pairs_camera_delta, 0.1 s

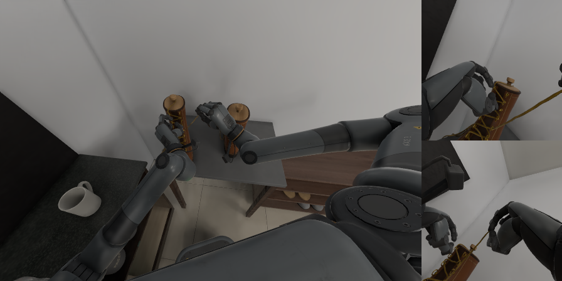R -43 -104 512, -76 -35 54, -22 -65 -73, 0, tips 17 39 108, 24 50 109, 6 44 65, -13 42 58. L -151 -79 577, 11 -56 82, 86 47 21, 3, tips 17 -32 108, 25 -60 109, 6 -44 75, -13 -40 66. Base. Camera 629, 0 -65 -76

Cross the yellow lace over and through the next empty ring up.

R: position x=+0 y=-23 z=-18 rotation rx=+8.5 ry=+0.7 rz=-4.6 thumb thumb_x=+0 thumb_y=+5 thumb_z=-2 index index_x=-1 index_y=-4 index_z=-3 middle middle_x=+0 middle_y=+0 middle_z=+1 ring ring_x=+0 ring_y=+0 ring_z=+0 | L: position x=+7 y=-13 z=-10 rotation rx=+5.5 ry=+6.3 rz=+1.2 grip=+1 thumb thumb_x=+0 thumb_y=+0 thumb_z=+0 index index_x=+0 index_y=+0 index_z=+0 middle middle_x=+0 middle_y=+0 middle_z=+0 ring ring_x=+0 ring_y=+0 ring_z=-1 | base forward=+0 left=+0 turn_left=+0.0
